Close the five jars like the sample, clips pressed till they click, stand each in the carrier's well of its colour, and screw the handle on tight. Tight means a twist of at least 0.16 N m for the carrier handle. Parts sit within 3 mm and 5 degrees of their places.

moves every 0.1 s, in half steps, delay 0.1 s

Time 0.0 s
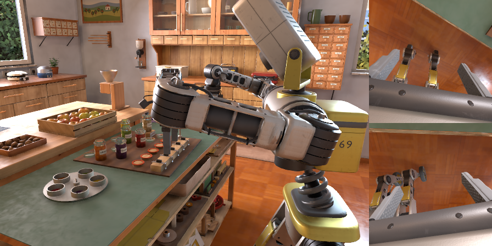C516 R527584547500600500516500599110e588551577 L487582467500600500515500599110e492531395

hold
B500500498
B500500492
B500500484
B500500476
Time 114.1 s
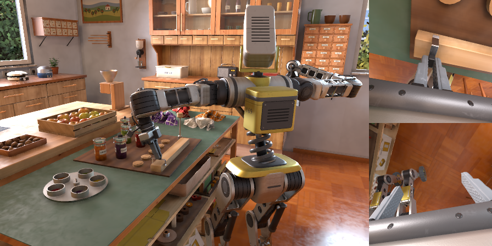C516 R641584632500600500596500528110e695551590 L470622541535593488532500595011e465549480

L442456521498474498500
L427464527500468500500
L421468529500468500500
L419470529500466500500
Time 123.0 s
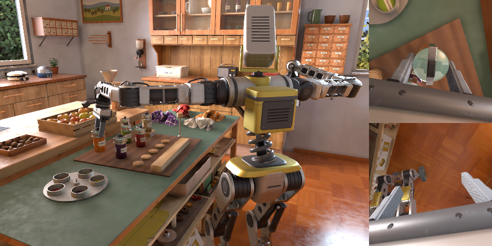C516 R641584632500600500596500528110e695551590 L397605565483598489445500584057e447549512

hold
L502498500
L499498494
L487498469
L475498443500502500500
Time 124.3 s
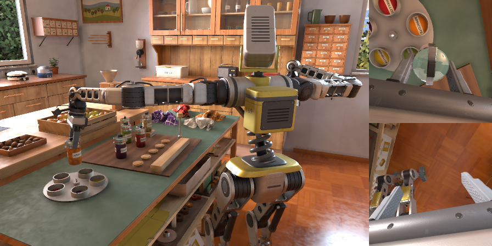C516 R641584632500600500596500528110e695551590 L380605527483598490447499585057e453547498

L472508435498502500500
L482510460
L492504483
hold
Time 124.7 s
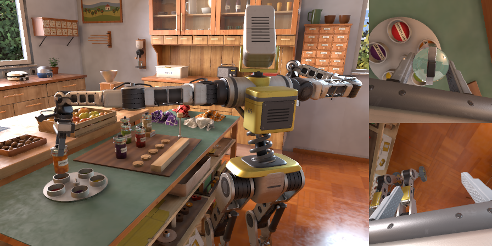C516 R641584632500600500596500528110e695551590 L373607512483598489448500586057e452548498

L502498500
hold
hold
hold
L500510500
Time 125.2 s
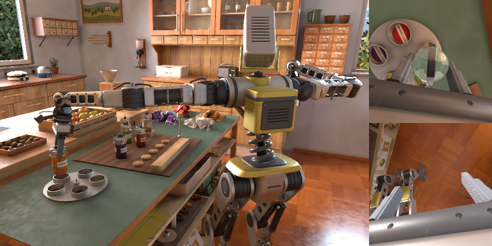C516 R641584632500600500596500528110e695551590 L373607511482598489448500586057e452548498

L500524502
L500534502
L500536500
L500526500
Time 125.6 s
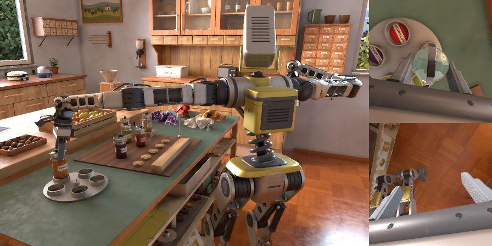C516 R641584632500600500596500528110e695551590 L373612511482598489448500586057e452548499

L502512500
L502504500
hold
L500500500500500500500
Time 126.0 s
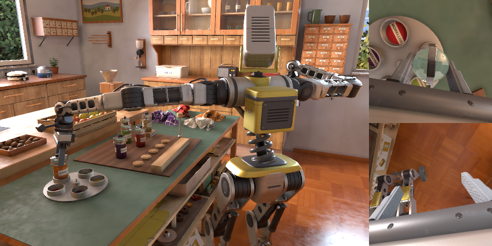C516 R641584632500600500596500528110e695551590 L373616511482598489448500586057e451549500

hold
L500502500500500500515
hold
hold
L500500500
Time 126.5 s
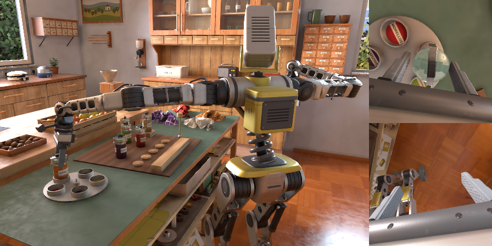C516 R641584632500600500596500528110e695551590 L373617511482598489448500586072e451549500

L500496500
L500472500
L502448502
L505440511500502502500
L506444527498508502504
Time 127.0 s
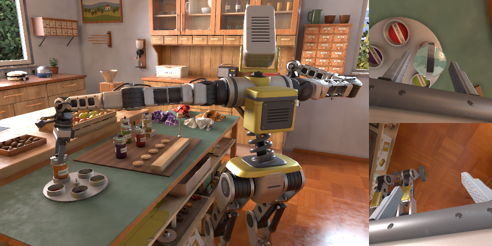C516 R641584632500600500596500528110e695551590 L373611512482598490448500586072e452548499

L513462557498516504500
L520482586497524506500
L523494601497526506500
L522498605497528506500
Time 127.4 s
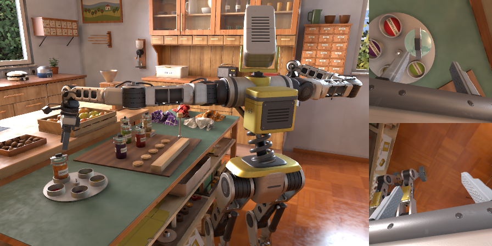C516 R641584632500600500596500528110e695551590 L376602523478597490459499591076e453546497

L522500605497528506500
L522498605499528506503
L524498605499528506500
L524500605499528508495
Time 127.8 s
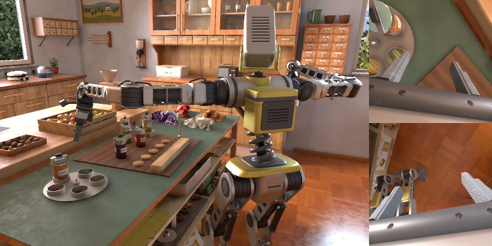C516 R641584632500600500596500528110e695551590 L381601547471596494479500598079e450547502

L524500605499528508500
L524498605499528506500
L522498605501528506500
L522498605501528508500
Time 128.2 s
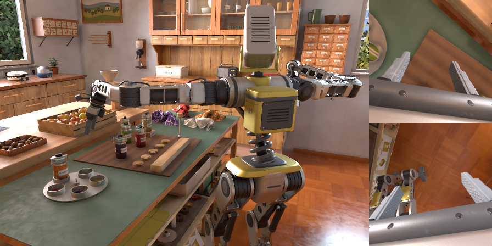C516 R641584632500600500596500528110e695551590 L386601570465594500500500600074e447548511

L524498605501528508500
L524498607501528506500e488506561
L524500607501528506500e492504564
L524498607503528508500e496502564
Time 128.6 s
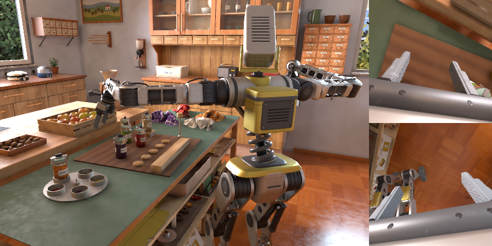C516 R641584632500600500596500528110e695551590 L391601594462592509522500598074e445550524

L524498605503528508500
L526498605503528506500
L526498607503528506500
L526498607503528506500
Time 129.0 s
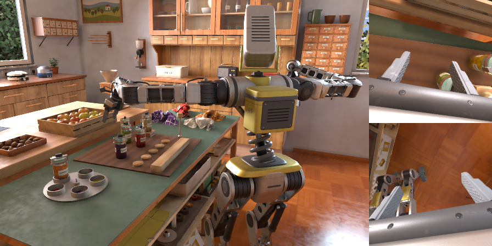C516 R641584632500600500596500528110e695551590 L397600617460589519542500591074e445551539

L526498605503528506500
L526498605505528507500
L527500603505528507500e527502575
L525502597505526507500e531500575
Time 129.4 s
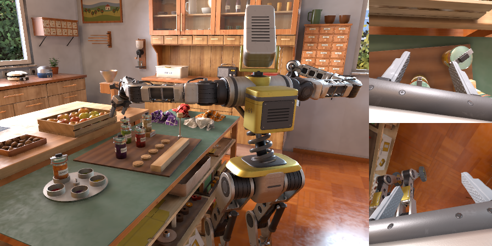C516 R641584632500600500596500528110e695551590 L403600641461587530561500579074e448553556

L519506576504520504500
L511512549502512502500
L504508522502506502500
L501502506
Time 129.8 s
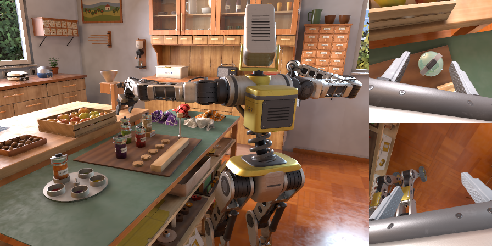C516 R641584632500600500596500528110e695552590 L407602658463585538572500569074e455554571

hold
L500500500
L500504500
L502520500500500498500
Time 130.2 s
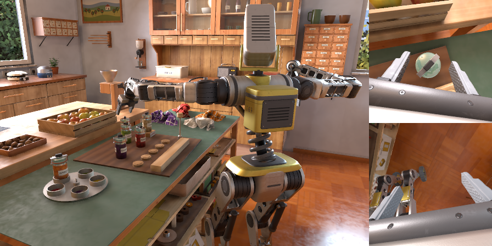C516 R641584632500600500596500528110e695552590 L407602659463585539573501568074e455554571

L502538500
L502540502
L500534500
L500528500
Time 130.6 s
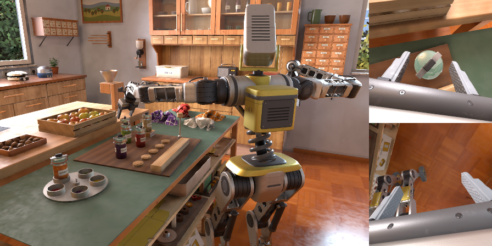C516 R641584632500600500596500528110e695551590 L407608659464585539573500568074e456557571

L500528500
L500524500
L500522500
L500512500
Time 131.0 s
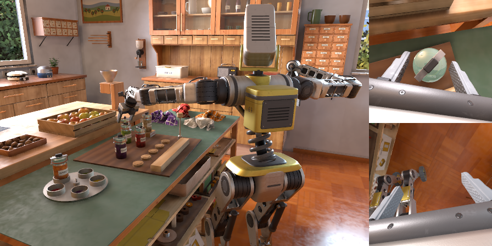C516 R641584632500600500596500528110e695551590 L407614659464585539573500568074e457560572

hold
hold
L500500500500500500472
hold
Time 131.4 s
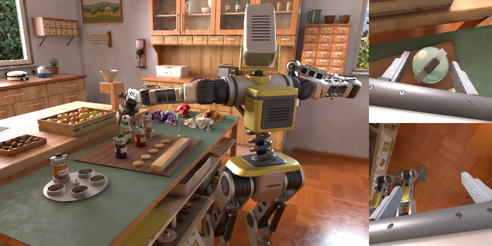C516 R641584632500600500596500528110e695551590 L407616659464585539573500568074e457560572

hold
hold
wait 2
L502484500
L502468500
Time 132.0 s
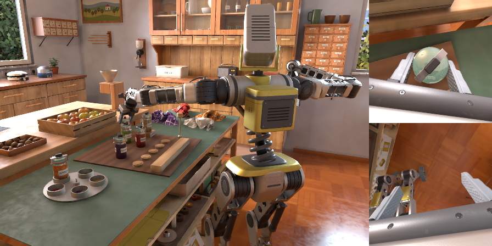C516 R641584632500600500596500528110e695551590 L407616659464585539573500568057e457560572

L498446500
L498438498
L500458498
L502484500
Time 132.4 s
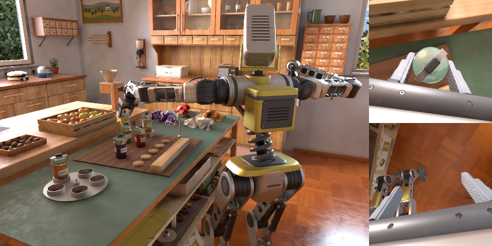C516 R641584632500600500596500528110e695551590 L407605659464585539573500568057e456557571

L500496502
hold
hold
hold
hold
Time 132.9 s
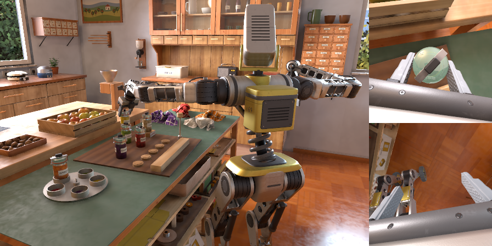C516 R641584632500600500596500528110e695551590 L407605659464585539573500568057e456556571

L502478482500504500500
L501454464500508500500e469478447
L499432446502510500500e460466430
L502424436500514500500e467474421
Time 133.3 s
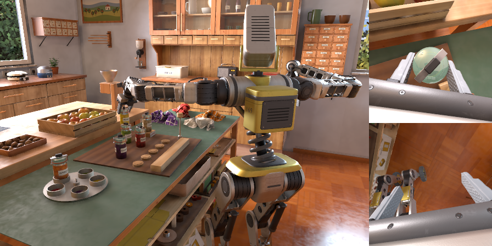C516 R641584632500600500596500528110e695551590 L408598654465585540576500565057e452554566

L501424426500516500500e470480415
L502434418500516500500e478482412
L503458406500518500500e481490400
L501480398500522500500e488496392
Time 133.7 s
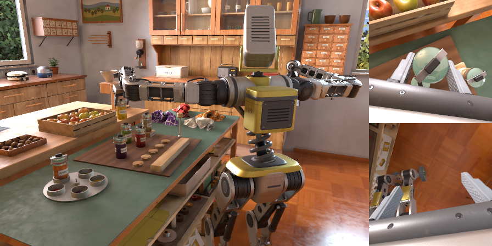C516 R641584632500600500596500528110e695551590 L408584637470584544583500556057e446549547

L502494394500522498500
L504498394500522498500
L504498392500522500500
L504498392500524500500
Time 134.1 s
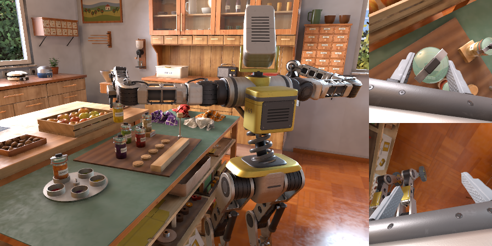C516 R641584632500600500596500528110e695551590 L409583614478585549591499541057e445548523

L502498392498524500500
L502500394498522500500
L504498394500522500500
L504498392500522500500e539504421
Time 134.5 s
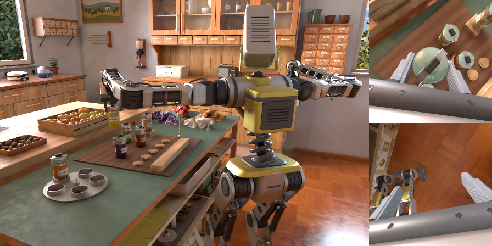C516 R641584632500600500596500528110e695551590 L409583591487585551597500525057e450547502

L504500392500522500500e541510431
L504504394500522500500e542510440
L502514394500522500500e541508446
L502524396500522500500e540512454
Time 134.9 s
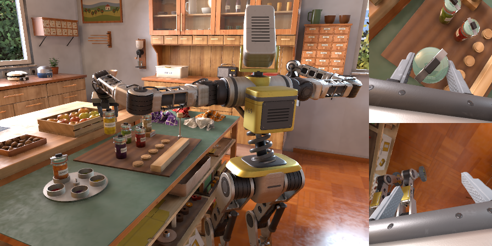C516 R641584632500600500596500528110e695551590 L410583567496585553600500508057e459548487

L503530398500520500500e538514459
L503536400500520500500e533516467
L503538402500520500500
L503538402498520500500
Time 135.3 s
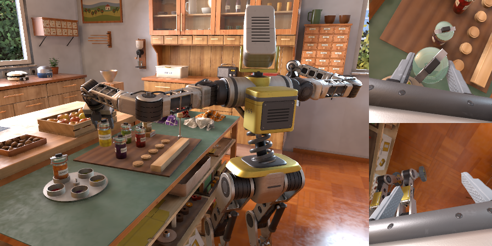C516 R641584632500600500596500528110e695551590 L411591544504584554600500492057e468552477

L503536400498520500500
L503536400500520500500
L503536404500520500500
L502536412500520500500
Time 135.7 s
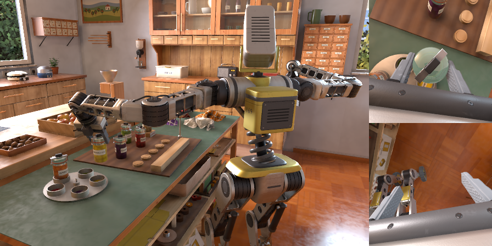C516 R641584632500600500596500528110e695551590 L411600522513584552597499477057e473554473

L502532432500514502500
L502528456500508502500
L502516478498504500500
hold
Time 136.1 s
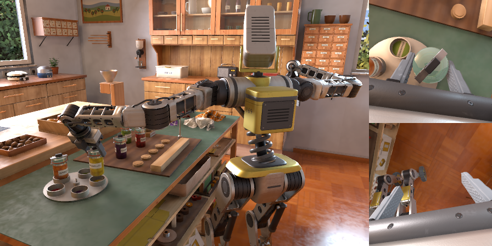C516 R641584632500600500596500528110e695551590 L412607509517584551595500468057e474557473

hold
hold
L500510502
L500522502500502502500
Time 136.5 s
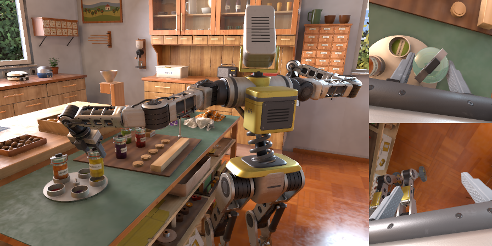C516 R641584632500600500596500528110e695551590 L412607509517585550595500468057e474557473

L498532500
L500536500
L500528500
L500514500
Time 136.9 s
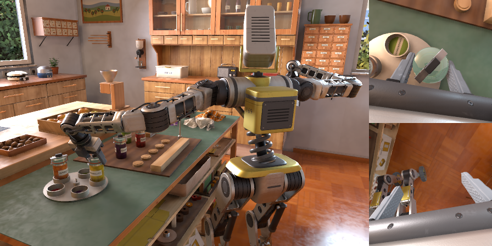C516 R641584632500600500596500528110e695551590 L412615509517585550594500467057e474559474

L500504500
hold
hold
L500502500500500500515
hold
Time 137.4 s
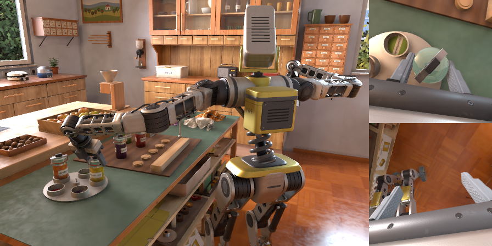C516 R641584632500600500596500528110e695551590 L412616509517585550594500467057e473560474

hold
hold
L500484500
L500458500
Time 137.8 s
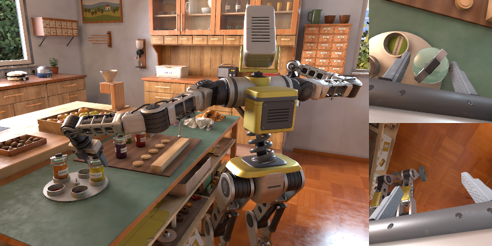C516 R641584632500600500596500528110e695551590 L412616509517585550594500467072e473560474

L501444506500498500500
L501448516498494500500
L500464540494486501505
L501482572492474503500
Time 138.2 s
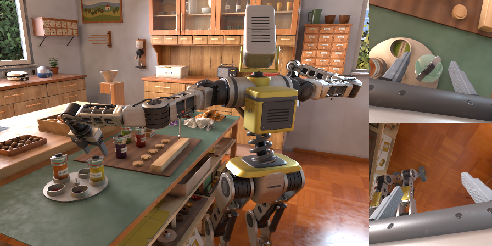C516 R641584632500600500596500528110e695551590 L412605512515586549596500471073e474556473

L501494593490468503497
L501496599488466501500
L501496599486466501500
L501494599486466501500
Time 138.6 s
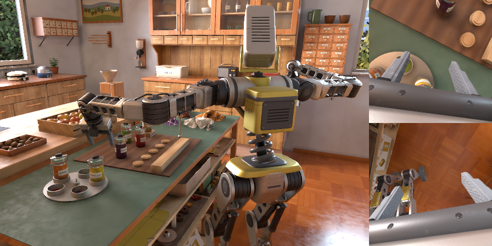C516 R641584632500600500596500528110e695551590 L412603532502590543600500494074e474553472

L503494599488466499500
L503496597488466499500
L503496597488466497500e449490553
L503496597488466497500e446496565
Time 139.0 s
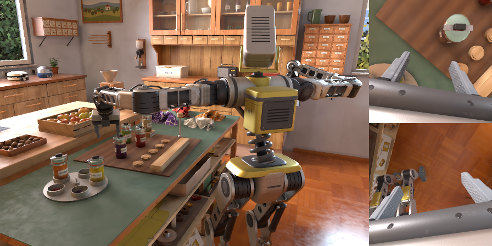C516 R641584632500600500596500528110e695551590 L413602554493594533598500520074e465547480

L503494597488466497500e445498575
L505498595486464495500
L505498597489464493500
L505498597489466493500
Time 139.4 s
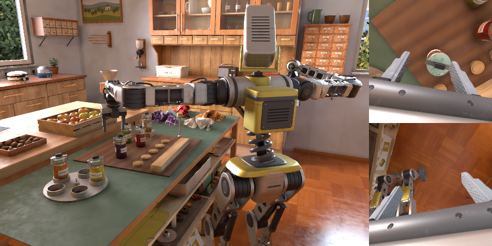C516 R641584632500600500596500528110e695551590 L414601578489597520588500548074e450547502

L507496595489466493500
L507496597491466493500
L507496597491466493500
L507496597491466491500
